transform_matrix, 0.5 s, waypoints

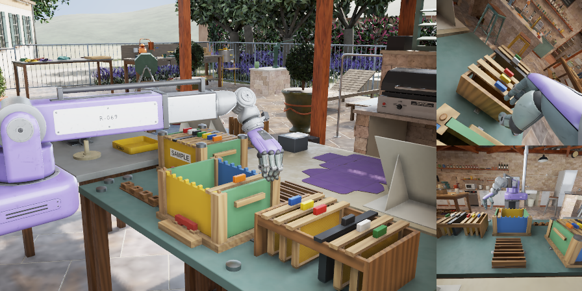R 653 -254 994, -1 2 -100, 0 -100 -2, 26, tips 15 25 122, 22 66 123, 4 66 122, -13 67 120, -28 69 108. Base. Camera -246 -1085 1398, 62 74 -25, 76 -65 0
matrix: 1.000 -0.001 -0.008 0.653 -0.001 -1.000 0.022 -0.254 -0.008 -0.022 -1.000 0.994; gripper: 0.026; thumb: 0.015 0.025 0.122; index: 0.022 0.066 0.123; middle: 0.004 0.066 0.122; ring: -0.013 0.067 0.120; little: -0.028 0.069 0.108
base: 0.000 0.000 0.000

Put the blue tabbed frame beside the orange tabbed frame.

matrix: 1.000 -0.002 -0.004 0.676 -0.002 -1.000 -0.011 -0.331 -0.004 0.011 -1.000 0.972; gripper: 0.023; thumb: 0.015 0.028 0.122; index: 0.021 0.067 0.123; ring: -0.012 0.067 0.120
